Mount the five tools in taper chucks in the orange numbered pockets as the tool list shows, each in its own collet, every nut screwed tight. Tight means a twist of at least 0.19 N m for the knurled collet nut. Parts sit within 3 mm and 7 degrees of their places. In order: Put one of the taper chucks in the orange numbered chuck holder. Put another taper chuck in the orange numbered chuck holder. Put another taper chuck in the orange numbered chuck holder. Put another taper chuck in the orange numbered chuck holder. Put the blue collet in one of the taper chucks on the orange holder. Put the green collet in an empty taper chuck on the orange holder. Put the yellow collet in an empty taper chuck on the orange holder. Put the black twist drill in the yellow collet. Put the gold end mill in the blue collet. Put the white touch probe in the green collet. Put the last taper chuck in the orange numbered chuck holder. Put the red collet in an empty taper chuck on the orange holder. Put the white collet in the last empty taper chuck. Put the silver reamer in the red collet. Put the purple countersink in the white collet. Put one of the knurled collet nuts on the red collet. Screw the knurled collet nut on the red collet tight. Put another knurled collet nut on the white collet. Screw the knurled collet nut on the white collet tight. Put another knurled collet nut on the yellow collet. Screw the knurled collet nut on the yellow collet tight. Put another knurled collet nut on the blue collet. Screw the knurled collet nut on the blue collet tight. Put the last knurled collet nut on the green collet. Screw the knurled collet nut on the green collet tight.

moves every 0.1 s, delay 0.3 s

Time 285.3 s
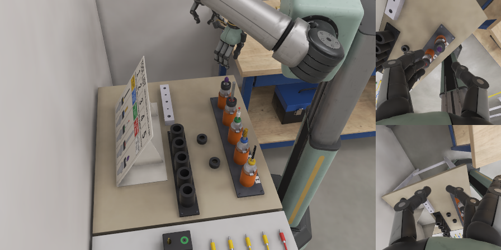C548 R519703590500600500599500484030t500476645i523603629m500523647r477599633e580614626 L543707524495600495572507569056t500538645i523464646m500464647r477464646e512604470

hold
B500500503
B498501514
B497501528
B495501542
B494502554
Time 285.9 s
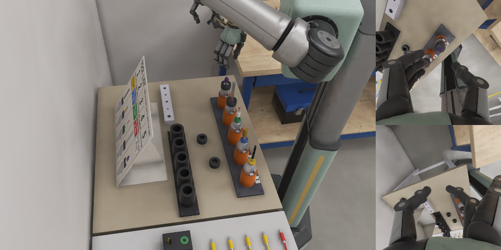C548 R519704590500600500599500485030t500476645i523603629m500523647r477599633e577614626 L543707524495600495571507570056t500538645i523464646m500464647r477464646e512604468

B492503563
B492503568
B492503571
B492502571
B492502566
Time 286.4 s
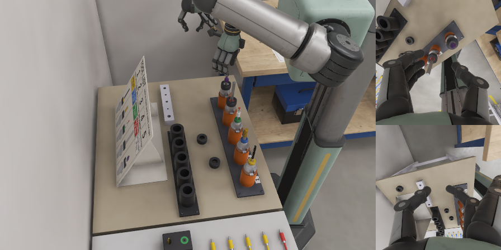C548 R505704572500600500600500502030t500476645i523603629m500523647r477599633e558614618 L539707511496600494559507581056t500538645i523464646m500464647r477464646e518604452

B493502559
B494502549
B496502538
B497501523
B499500509
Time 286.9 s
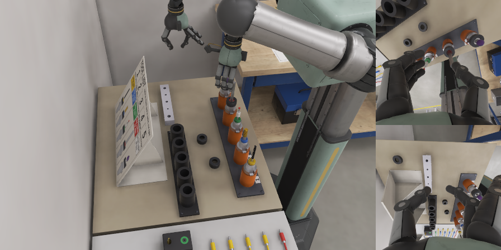C548 R490703541500600500596500527030t500476645i523603629m500523647r477599633e529614599 L539707491498600494536507593056t500538645i523464646m500464647r477464646e533604429

hold
hold
hold
hold
Rr500502498
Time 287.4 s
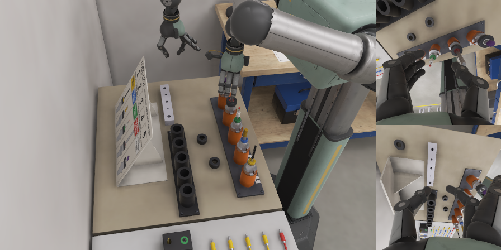C548 R487703531500600500594500535030t500476645i523603629m500523647r477599633e522614592 L540707485498600493529507595056t500538645i523464646m500464647r477464646e538604423

Rt500497501i500498502m500503501r500501500
Rt500483504i500491507m500516504r500496503
Rt500468504i500485511m500529503r500487508
Rt500455499i500480513m500543499r500479512
Rt500463497i500480511r500480511
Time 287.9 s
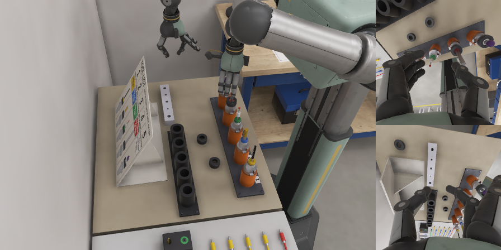C548 R487703531500600500594500535031t500475645i523602629m500524647r477598633e522614592 L540706485498600493529507595056t500538645i523464646m500464647r477464646e538604422

Rt500477496i500484507
R502499499t500487497i500491504m500511497
Rt500492498r500497501
Rt500496498i500498501m500503499
Rt500502499i500495501m500496500r500495500 L502497497500498500500e502494498
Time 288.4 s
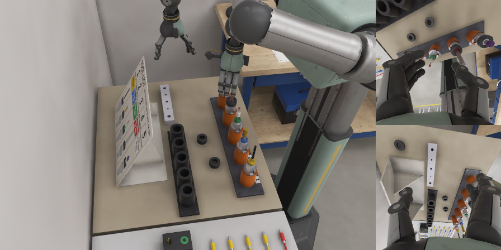C548 R487704531500600500594500534119t500431647i523578645m500568648r477577646e522614592 L540707485498600493529507595056t500538645i523464646m500464647r477464646e538604422

R501498500t500507499i500492500m500492500r500493500 L502492491500496500500e505485494
R504500495500498500500t500509500i500490500m500490500r500490500 L503492484500493500500e505485488
R507506488500496500500t500510499i500490499m500490499r500490499 L504495480500491500500
R511512479500493500500t500509500i500490500m500489500r500489500 L505498471501487500500
R515517470501489499500t500508500i500489500m500489500r500489500 L505499461501482500500
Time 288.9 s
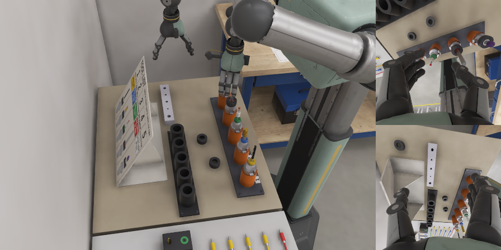C548 R487703531500600500594500535119t500430645i523568647m500567647r477568647e522614592 L540705483498600493525507597056t500538645i523464646m500464647r477464646e540600420

R518520463501486499500t500506500i500489500m500489500r500489500 L505500454501478500500
R520522460500485500500t500506500i500489500m500488500r500489500 L506499449500476500500
R521522461500485500500t500507500i500489500m500488500r500489500e475500464 L507499448500476500500
R521522462500485499500t500508499i500489500m500488500r500489500e475501459 L507499449500475500500
R520522463500485499500t500509499i500489500m500495500r500489500e477504458 L507499450500475500500
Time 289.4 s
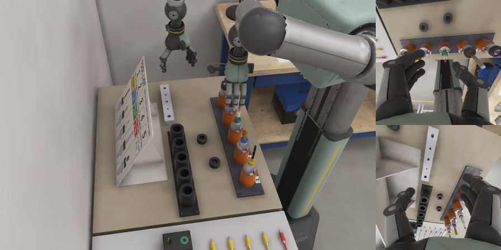C548 R493713516501600501585498552091t500441646i523552647m500550647r477552647e510613578 L541704463500600495492505600056t500538645i523464646m500464647r477464646e543600397

R520522462500485499500t500510500i500495500m500495500r500495500 L507499449500475500500
R520523461500485499500t500510500i500495500m500497500r500495500 L507499448500475501500
R521523460500485500500t500510500 L507500448500475501500e537500453
R521523461500485500500t500499500i500499500m500499500r500499500 L507500448501475500500e543490460
R521522461500485500500t500503500i500496500m500496500r500496500 L507499449500475500500e545493461
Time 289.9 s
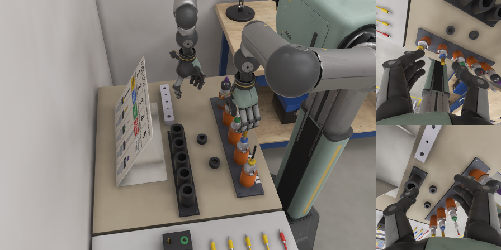C548 R504725495502600503567496574069t500452645i523539647m500539647r477539647e498616553 L544704435502600496447504585056t500538645i523464646m500464647r477464646e556603368

R520522462500485500500i500499500m500499500r500499500 L507498450500476501500e545504464
R520523462500485499500t500505500 L507499450500475501500e547510466
R519522462500486500500t500505500 L506499450500475500500e546511471
R519522463500486500500i500498500m500498500r500499500 L506499450499476500500e545512476
R519522464500485500500t500508499i500496499m500496499r500496499 L506499451499476501500e544513480
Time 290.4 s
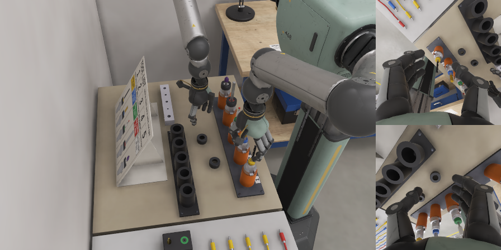C548 R513737476502600505545495589060t500457645i523535647m500535647r477535647e493623529 L547704409502600499416503555056t500538645i523464646m500464647r477464646e577601350

R519523464500485500500t500501500i500501500m500501500r500501500 L506499451499475501500e543514483
R517520467500487500500i500502500m500502500 L506499451499475501500e538514488
R516517472500489500500t500498500 L506499451499475501500e535514491
R511512481500492500500r500501500 L505499455499478500500
R507508488500494500500 L504499461499480500500
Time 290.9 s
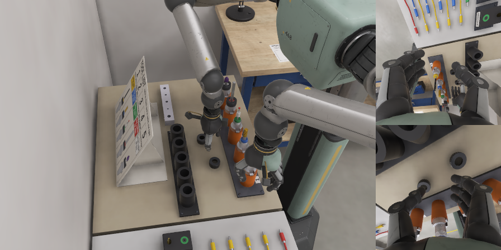C548 R523750454501600507518493598052t500464645i523533646m500533646r477533646e497634503 L550704380501600500401501510056t500538645i523464646m500464647r477464646e603609337

R504504495 L503498471499484500500
R502501499499499500500 L502498480499489500500
L501499490499494501500
R500499502
hold
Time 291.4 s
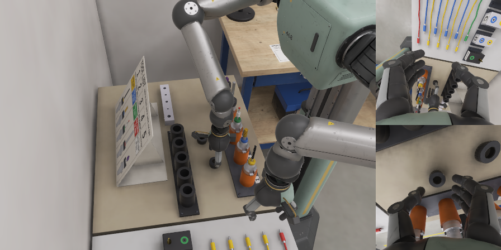C548 R528757444500600508504492600056t500462645i523536647m500536647r477536647e503639490 L552704356501600501405501470056t500538645i523464646m500464647r477464646e619615333

hold
hold
hold
L501498503
R499500502 L501498504
hold
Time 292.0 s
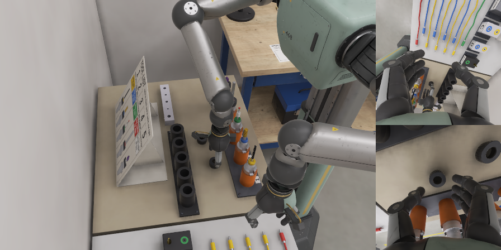C548 R528757444500600507504493600056t500462645i523536647m500536647r477536647e502639491 L552704353500600500406500465056t500538645i523464646m500464647r477464646e620616333

hold
hold
R498505502
R496512502t500502500i500498500m500498500r500498500
R496517502t500503500i500499500m500499500
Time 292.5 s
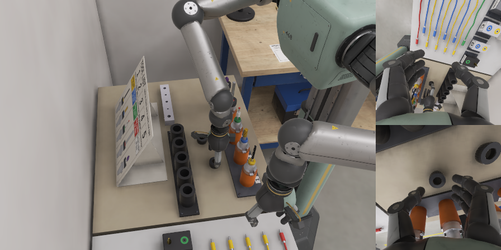C548 R528757444500600507504493600056t500462645i523536647m500536647r477536647e502639491 L552703354500600500406500465056t500538645i523464646m500464647r477464646e620616333

R498518502t500509499i500496500m500496500r500496500
R499515502t500502500i500497500m500497500r500497500
R500510502t500504500i500494500m500494500r500495500e501512502
Rt500505500i500492500m500492500r500492500
R501501501t500509500i500490500m500490500r500490500
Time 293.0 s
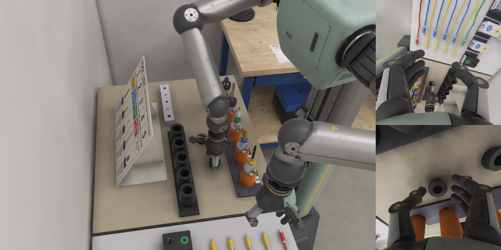C548 R526765444501600507504493600050t500466645i523534647m500534647r477533647e503644490 L552703354500600500406500465056t500538645i523464646m500464647r477464646e620616333

Rt500512500i500489500m500489500r500488500
Rt500502500i500499500m500499500r500499500
R501499502t500509497i500498498m500494498r500498498
Rt500517493i500495497m500489496r500495497
Rt500520492i500492497m500487496r500492497
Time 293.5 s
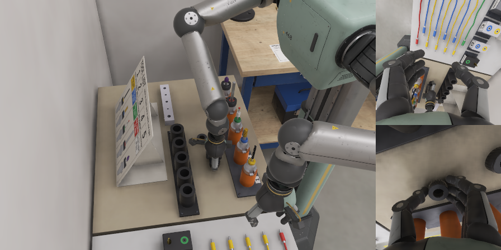C548 R526767444500600507504493600037t500472645i523522647m500527648r477522647e503647491 L552703354500600500406500465056t500538645i523464646m500464647r477464646e620616333

Rt500521493i500491498m500482495r500491498
Rt500518494m500480495r500491498
hold
R501497501t500514495i500500501m500481495r500492498
R501488501t500511497i500503501m500483496r500494499
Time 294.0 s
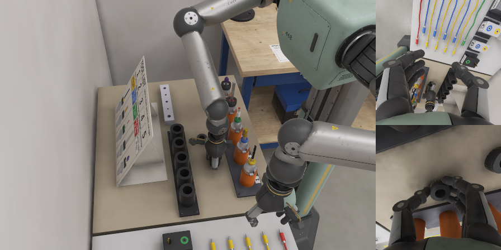C548 R526767444500600507504493600035t500476643i523515644m500529647r477521645e503647491 L552703354500600500406500465056t500538645i523464646m500464647r477464646e620616333

R502477500
R506464497500498501500
R512454493500495500500t500513496i500499500r500494498
R517448490501494500500t500516495m500482495r500493498
R520447488501493500500t500518493i500497499m500481494r500492497
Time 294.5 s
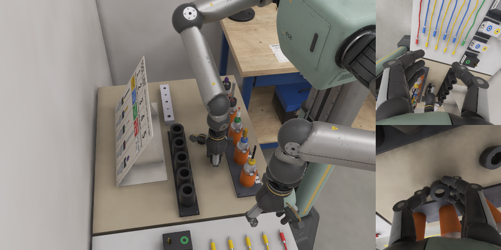C548 R526760444500600507504493600035t500475644i523516644m500528647r477520646e502644492 L552703354500600500406500465056t500538645i523464646m500464647r477464646e620616333

R522448486501492500500t500519493i500497499r500491497
R523450486501492500500t500520493i500497499m500479494r500490497
R525451485501491500500e514468483
R527453483500490500500e522458479
R529460482500490500500e525461478
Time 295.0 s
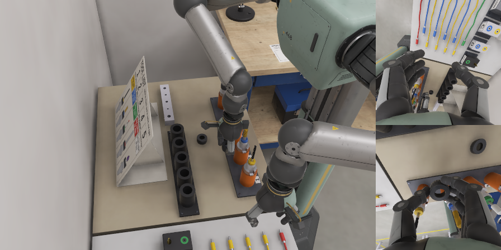C548 R536732437499600508491492599035t500476644i523513644m500528647r477520646e504626487 L552703353500600500406500465056t500538645i523464646m500464647r477464646e620616333

R530466482501489500500e524473479
R526476485501490500500e521485481
R521486488501493500500
R514496492500495499500
R508504496500497499500
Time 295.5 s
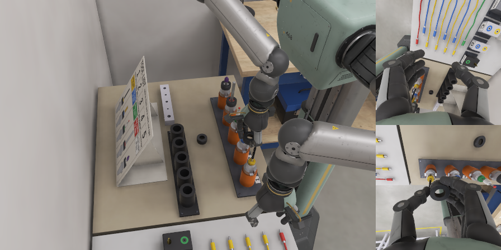C548 R551710427497600508472491596035t500476644i523512643m500528647r477520646e515607476 L552703354500600500406500465056t500538645i523464646m500464647r477464646e620616333

R504505499 L500499502
hold
hold
hold
hold
